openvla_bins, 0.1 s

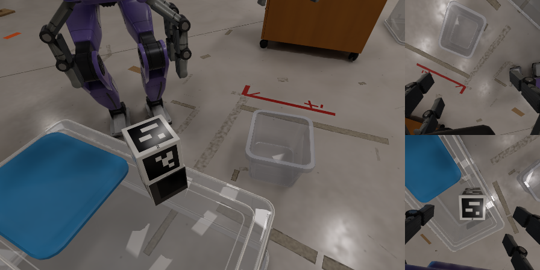R -105 -88 329, 2 70 71, 94 -25 22, 128. L 217 -350 592, 2 70 71, -94 25 -22, 128. Camera 782, -2 -70 -71

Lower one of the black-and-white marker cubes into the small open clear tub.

128 130 130 128 128 128 255 127 130 131 128 128 128 255
